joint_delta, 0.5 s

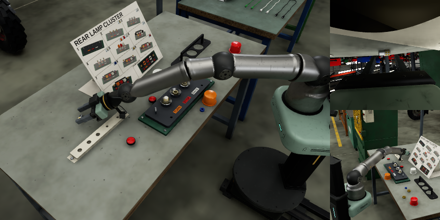R joints -10 77 -2 36 25 4 156, 951 149 30, 88 16 -46, -18 98 0, 54. Torso joints 461. Base. Camera 566 834 810, 5 -69 -73, -100 -7 1

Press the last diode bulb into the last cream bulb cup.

R506511518494496494486500 B500500500
